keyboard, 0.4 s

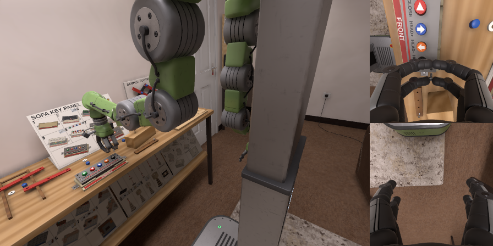R 371 720 854, 1 100 0, -77 0 63, 126, tips 18 -74 147, 18 74 147, -18 74 147, -18 -74 147. L -415 440 687, -2 100 -2, -78 0 63, 0, tips 18 8 130, 18 -5 130, -18 -10 132, -18 9 132. Base. Camera 1330, -4 43 90, 100 9 0

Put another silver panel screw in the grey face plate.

L> f12 s1
